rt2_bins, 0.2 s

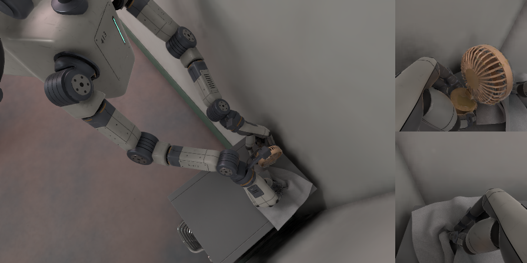R 618 -298 16, 57 29 -77, 46 -89 0, 0, tips 16 37 125, 17 52 126, 6 45 63, -10 43 56, -22 42 51. L 567 -192 16, 34 -69 -64, -92 -39 -7, 25, tips 14 -18 124, 14 -71 125, 6 -45 62, -10 -43 56, -22 -42 51. Camera 440 -467 855, -12 38 -92, 99 13 -7

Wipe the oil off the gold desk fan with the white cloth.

0 128 128 128 128 128 128 255 128 128 128 128 128 128 128 128 128 128 128 128 128 128 128 128 128 128 128 128 128 230 128 128 128 128 128 128 128 128 128 128 128 128 128 128 128
